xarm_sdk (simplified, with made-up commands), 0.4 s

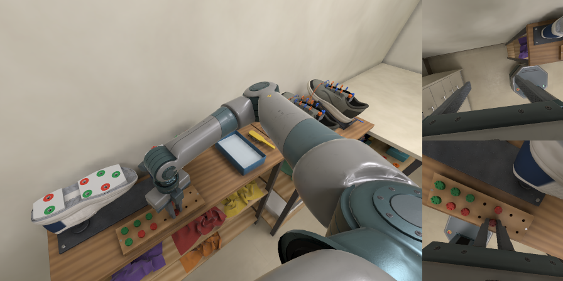R 439 -108 24, 0 0 -100, 29 -96 0, 20. L 427 533 295, 0 0 -100, 0 -100 0, 128. Base. Head -33 44. Camera 123 -43 648, 60 -40 -69, -55 -83 0
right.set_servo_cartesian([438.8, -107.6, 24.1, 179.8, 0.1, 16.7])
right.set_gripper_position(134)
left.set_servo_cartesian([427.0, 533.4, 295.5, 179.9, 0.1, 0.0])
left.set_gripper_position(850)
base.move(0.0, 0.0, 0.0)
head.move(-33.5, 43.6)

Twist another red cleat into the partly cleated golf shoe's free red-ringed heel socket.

right.set_servo_cartesian([439.3, -107.7, 39.5, 179.8, 0.0, 16.7])
right.set_gripper_position(0)
left.set_servo_cartesian([427.0, 533.5, 295.5, 179.9, 0.1, 0.0])
base.move(0.0, -0.2, 0.0)
